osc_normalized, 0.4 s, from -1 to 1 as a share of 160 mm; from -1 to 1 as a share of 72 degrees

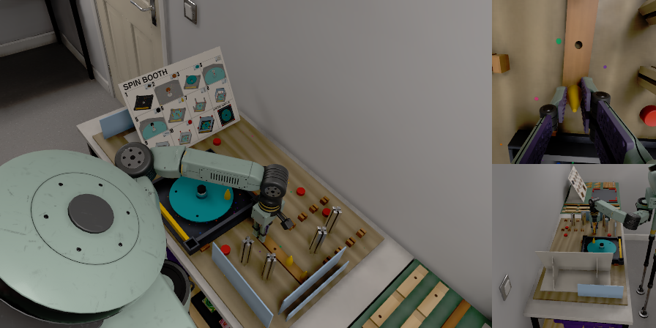R 609 63 42, 0 0 -100, -99 -10 0, 18. Base. Camera 108 -318 1023, 48 47 -74, 77 -63 9

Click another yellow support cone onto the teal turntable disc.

[0.000, 0.007, 0.140, 0.000, 0.000, 0.000, 0.85, 0.000, 0.000, 0.000]
